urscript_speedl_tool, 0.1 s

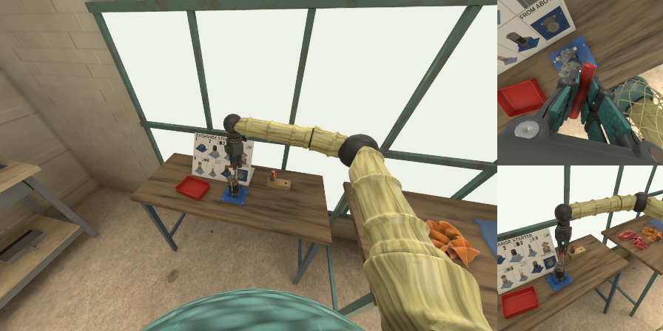R -66 557 670, 0 100 1, 51 1 -86, 14. Camera 824, 0 64 77, 100 0 0

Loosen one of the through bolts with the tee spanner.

speedl(in_tool([0.001, 0.003, 0.000, -0.02, -0.03, -1.90]), a=5)
rq_move(255)
